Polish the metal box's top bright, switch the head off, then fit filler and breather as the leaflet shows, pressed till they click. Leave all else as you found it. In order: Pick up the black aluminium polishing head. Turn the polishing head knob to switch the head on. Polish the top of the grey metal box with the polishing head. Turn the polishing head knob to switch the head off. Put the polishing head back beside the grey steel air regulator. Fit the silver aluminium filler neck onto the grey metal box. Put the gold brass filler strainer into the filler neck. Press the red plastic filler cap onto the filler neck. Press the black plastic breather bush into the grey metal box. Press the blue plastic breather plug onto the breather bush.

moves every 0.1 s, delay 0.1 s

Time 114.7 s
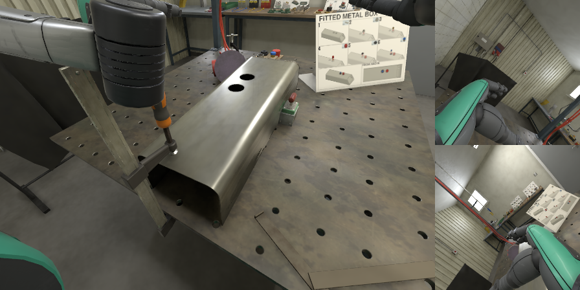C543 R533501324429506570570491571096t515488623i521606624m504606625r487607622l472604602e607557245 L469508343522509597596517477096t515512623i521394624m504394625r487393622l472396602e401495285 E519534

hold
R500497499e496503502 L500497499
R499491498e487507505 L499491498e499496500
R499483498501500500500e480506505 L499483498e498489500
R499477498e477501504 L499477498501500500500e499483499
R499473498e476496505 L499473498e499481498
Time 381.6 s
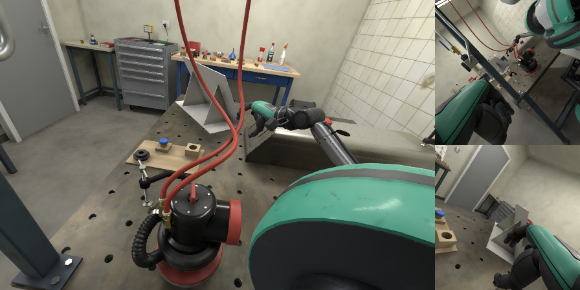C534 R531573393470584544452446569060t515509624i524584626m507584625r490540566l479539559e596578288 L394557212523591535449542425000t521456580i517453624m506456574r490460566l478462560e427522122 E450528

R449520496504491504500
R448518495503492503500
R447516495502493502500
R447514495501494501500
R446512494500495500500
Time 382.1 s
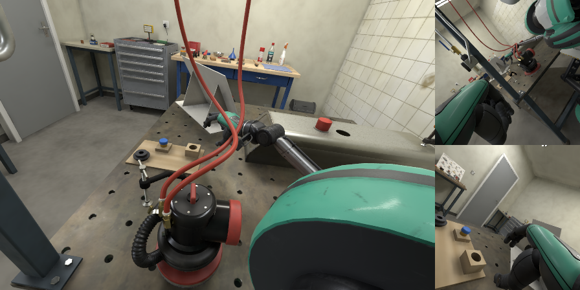C534 R506582391459580544446440558060t515509624i524584626m507584625r490540566l479539559e590581295 L394557212523591535449542425000t521456580i517453624m506456574r490460566l478462560e427522122 E450528

R446511494498495498500
R445510494496495496500
R444508494494496494500
R445507494492496491500
R448505494490496488500e457491536
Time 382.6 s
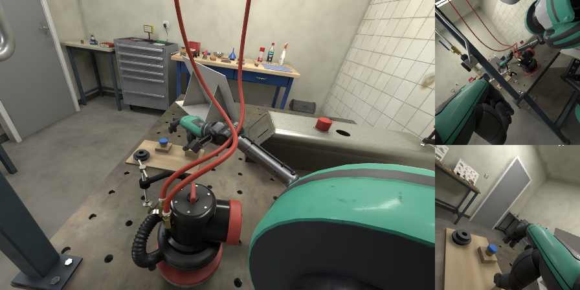C534 R474589387459584536437446555060t515509624i524584626m507584625r490540566l479539559e577582311 L394557212523591535449542425000t521456580i517453624m506456574r490460566l478462560e427522122 E450528

R453503495489496486500
R459501495489497486500
R465501495488497485500
R470500495488497485500
R475499496490497486500
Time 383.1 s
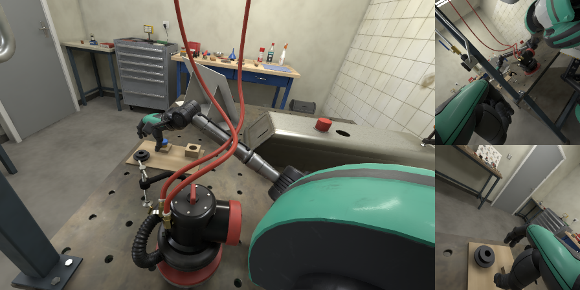C534 R451592384480597515423475559060t515509624i524584626m507584625r490540566l479539559e551578327 L394557212523591535449542425000t521456580i517453624m506456574r490460566l478462560e427522122 E450528

R485498497494498491500
hold
hold
hold
hold
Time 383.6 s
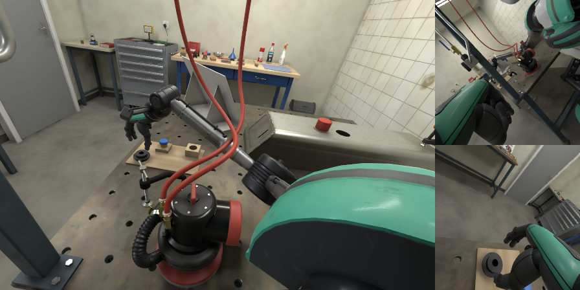C534 R444591382493600505419491558060t515509624i524584626m507584625r490540566l479539559e538574330 L394557212523591535449542425000t521456580i517453624m506456574r490460566l478462560e427522122 E450528

hold
R499500500
hold
R500500500
hold
